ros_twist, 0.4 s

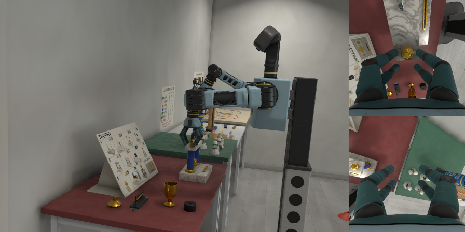R 455 -345 364, 41 -11 -91, 33 -91 25, 48, tips 19 -32 131, 19 32 131, -19 33 131, -19 -33 131. L 413 -3 198, 0 0 -100, -99 11 0, 34, tips 18 25 131, 19 -25 131, -19 -24 131, -19 24 131. Base. Camera 57 1757 587, 25 -96 -14, -96 -26 6

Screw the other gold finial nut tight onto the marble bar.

right_twist: {linear: {x: 0.000, y: 0.000, z: 0.000}, angular: {x: 0.00, y: 0.00, z: 0.00}}
right_gripper: {position: 0.049}
right_thumb: {thumb_x: 0.000, thumb_y: 0.000, thumb_z: 0.000}
right_index: {index_x: 0.000, index_y: 0.000, index_z: 0.000}
right_middle: {middle_x: 0.000, middle_y: 0.000, middle_z: 0.000}
right_ring: {ring_x: 0.000, ring_y: 0.000, ring_z: 0.000}
left_twist: {linear: {x: -0.033, y: -0.018, z: 0.000}, angular: {x: 0.01, y: 0.00, z: 2.11}}
left_gripper: {position: 0.034}
left_thumb: {thumb_x: 0.000, thumb_y: 0.000, thumb_z: 0.000}
left_index: {index_x: 0.000, index_y: 0.000, index_z: 0.000}
left_middle: {middle_x: 0.000, middle_y: 0.000, middle_z: 0.000}
left_ring: {ring_x: 0.000, ring_y: 0.000, ring_z: 0.000}
cmd_vel: {linear: {x: 0.000, y: 0.000}, angular: {z: 0.000}}
